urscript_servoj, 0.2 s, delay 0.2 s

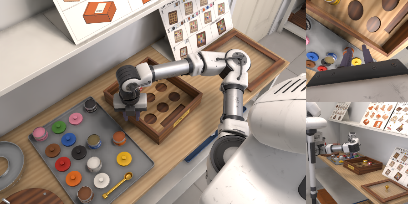R joints 62 99 -78 124 -76 94 -72, 628 7 102, 1 1 -100, -71 -71 -1, 31. Torso joints 562. Base. Camera 205 351 967, 39 -42 -82, -73 -68 1
servoj([1.0904, 1.7287, -1.3563, 2.1657, -1.3224, 1.6492, -1.2559])
rq_move(184)
set_torso([0.562])
set_base([0.000, 0.000, 0.0000])

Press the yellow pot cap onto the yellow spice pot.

servoj([0.9181, 1.7503, -1.3924, 2.2902, -1.3106, 1.5790, -0.9685])
